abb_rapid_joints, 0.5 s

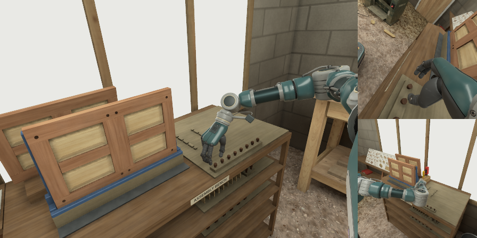R joints 49 77 -66 94 115 -57 -69, 458 -319 69, -1 0 -100, 33 94 0, 49, tips 15 16 124, 23 80 126, 6 79 125, -10 40 65, -21 39 59. Torso joints 710. Base. Camera 174 297 567, 53 -73 -43, -83 -55 -8
MoveAbsJ [49.4,76.7,-66.4,94.4,115.3,-56.6,-68.5], vmax, fine, tool0;
g_MoveTo 48.9;
Set_thumb [15.1,15.7,124.3];
Set_index [23.5,80.3,125.6];
Set_middle [6.1,79.0,125.1];
Set_ring [-9.9,40.4,65.2];
Set_little [-21.0,39.2,58.9];
Set_torso [710.2];
Set_base [0.0,0.0,0.0];

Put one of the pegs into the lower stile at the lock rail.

MoveAbsJ [48.5,76.9,-66.5,94.5,115.7,-54.9,-69.2], vmax, fine, tool0;
g_MoveTo 24.2;
Set_thumb [15.1,25.8,124.5];
Set_index [23.6,64.6,125.7];
Set_middle [6.1,64.6,125.3];
Set_ring [-10.7,40.4,66.1];
Set_little [-21.0,39.2,59.9];
Set_base [0.1,-0.1,0.0];
